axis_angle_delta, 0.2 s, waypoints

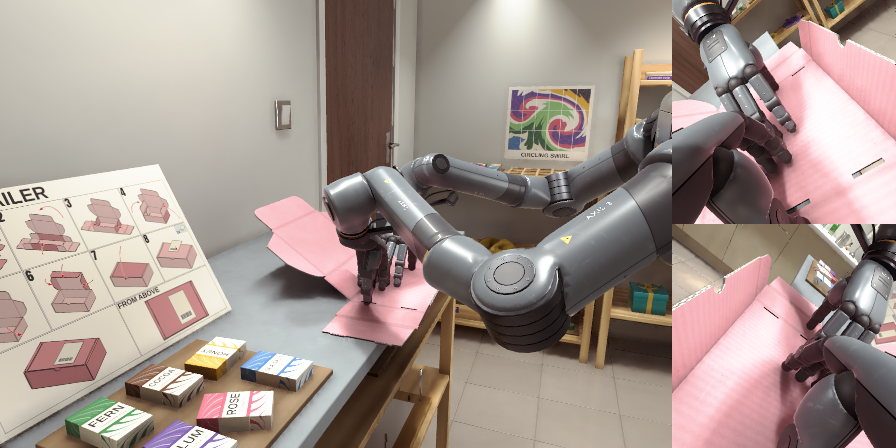R 562 -50 876, 1 3 -100, 2 100 3, 96, tips 17 -12 121, 29 106 123, 6 107 124, -18 107 121. L 571 90 884, 0 0 -100, -15 99 0, 56, tips 17 -11 123, 27 -83 125, 6 -83 124, -16 -81 120. Base. Camera 209 938 1240, 45 -86 -24, -89 -46 -1

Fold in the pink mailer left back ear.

right position: -0.1 -0.1 -1.1; rotation: -0.33 0.94 0.09 0.9; gripper: 8.7; thumb: 0.2 0.4 0.1; index: 0.0 0.0 0.0; middle: 0.0 -0.5 0.2; ring: 0.0 0.0 0.0
left position: -1.7 1.3 0.5; rotation: 0.00 0.02 -1.00 0.5; gripper: 5.6; thumb: 0.0 0.0 0.0; index: 0.0 0.0 0.0; middle: 0.0 0.0 0.0; ring: 0.0 -0.5 0.1
